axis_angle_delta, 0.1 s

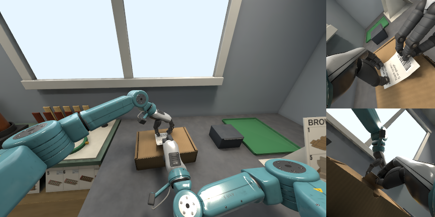R 547 -10 905, 85 14 -51, 51 5 86, 0, tips 15 43 123, 21 53 125, 4 55 125. L 633 -2 892, 0 0 -100, -33 94 -1, 36, tips 15 -21 124, 21 -72 125, 4 -72 125. Base. Head 0 29. Camera 216 0 1257, 88 0 -48, 0 -100 0

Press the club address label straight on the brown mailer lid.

right position: -0.5 -0.1 0.0; thumb: 0.1 -0.1 0.0; index: 0.0 0.0 0.0
left position: 0.0 0.1 -0.8; rotation: -0.13 0.99 0.04 0.2; gripper: 3.6; thumb: 0.0 -0.1 0.0; index: 0.0 0.0 0.0; middle: -0.1 0.0 0.0
